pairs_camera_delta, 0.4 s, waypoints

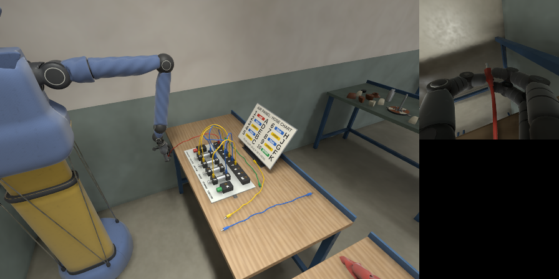R -334 146 1722, 17 63 76, -11 -75 65, 5, tips 0 -16 159, 15 13 160, -15 9 159. Base. Camera 1847, -2 -82 -57

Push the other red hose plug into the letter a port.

position x=-2 y=-27 z=-20 rotation rx=-0.1 ry=+0.8 rz=-0.2 grip=-5 thumb thumb_x=+0 thumb_y=+2 thumb_z=-1 index index_x=+0 index_y=-4 index_z=-2 middle middle_x=+0 middle_y=+0 middle_z=+0 | base forward=+0 left=+0 turn_left=+0.0
